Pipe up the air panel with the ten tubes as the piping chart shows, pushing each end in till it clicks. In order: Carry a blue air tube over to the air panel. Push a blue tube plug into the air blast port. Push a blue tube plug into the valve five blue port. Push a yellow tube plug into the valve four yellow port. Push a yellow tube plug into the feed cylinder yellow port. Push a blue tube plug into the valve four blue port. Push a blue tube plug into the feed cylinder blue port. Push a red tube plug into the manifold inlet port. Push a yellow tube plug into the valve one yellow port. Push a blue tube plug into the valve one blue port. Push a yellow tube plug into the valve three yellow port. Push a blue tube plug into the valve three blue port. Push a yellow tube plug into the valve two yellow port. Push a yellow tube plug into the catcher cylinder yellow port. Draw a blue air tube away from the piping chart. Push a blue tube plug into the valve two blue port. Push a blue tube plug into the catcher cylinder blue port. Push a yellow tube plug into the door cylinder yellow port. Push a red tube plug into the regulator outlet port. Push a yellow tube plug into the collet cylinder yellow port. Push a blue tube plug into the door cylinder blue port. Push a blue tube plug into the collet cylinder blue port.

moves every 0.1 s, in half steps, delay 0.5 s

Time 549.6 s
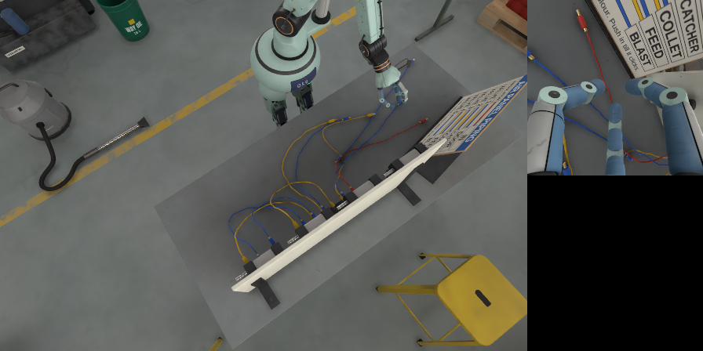C568 R608775431546570445455465418029t500477646i519511647m480511646e546654483

R465508474501538502500
R465510474500538500500
R463510473500540500500
R463512473501538502500
R463514473501538502500
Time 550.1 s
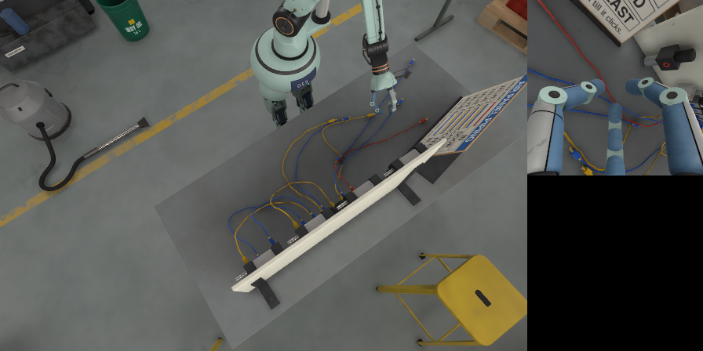C568 R598777423524570433429465438029t500477646i519511647m480511646e549655482

R460516470501538502500
R457518468502538499500
R456522467502538499500
R453526463502538499500
R450532460502538499500
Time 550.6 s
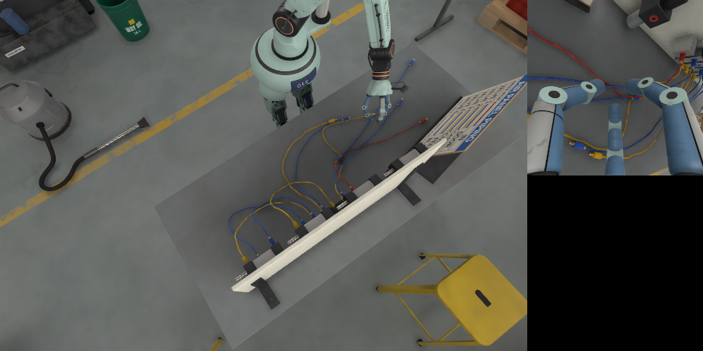C568 R587779416499571430412465466029t500477646i519511647m480511646e552658479

R444534456502538499500
R446536455502534499500
R449536457502532499500
R456530465500526500500
R465522474500520500500
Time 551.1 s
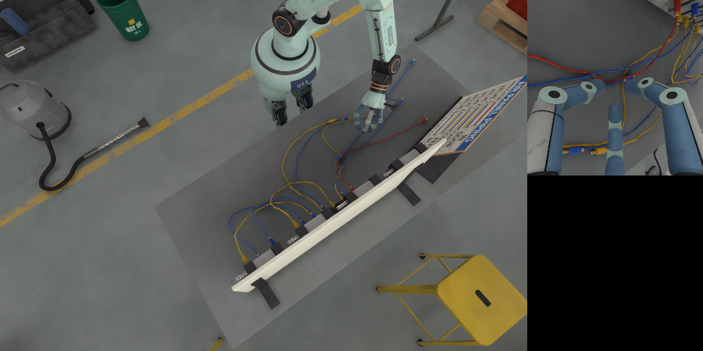C568 R575785407475573436406466498029t500477646i519511647m480511646e556664471

R483512487
R497504497500502500500
R500500500
hold
R499500498t500505501i495497500m504498501
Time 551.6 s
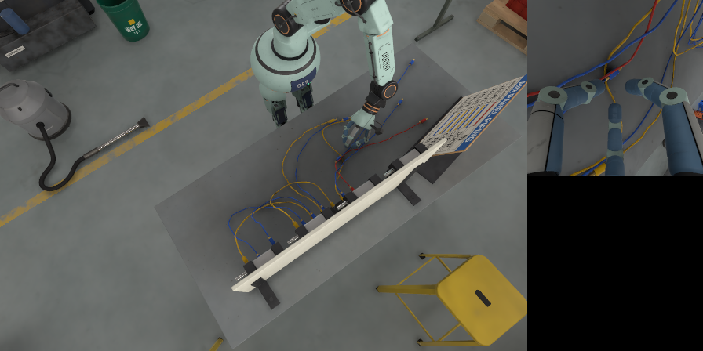C568 R561794396457574448410466527029t500477646i519511647m480511646e556673459

R492504490500502500500t500503500i498499499m501499500
R484510480500504500500t500504498i493496497m506497497
R479520471500506500500t500505500i496497500m505497500
R477528470500506500500t500504501i498498501m503498501
R481532477500506500500i498499501m502499501
R488534485t500504500i497498500m504498500
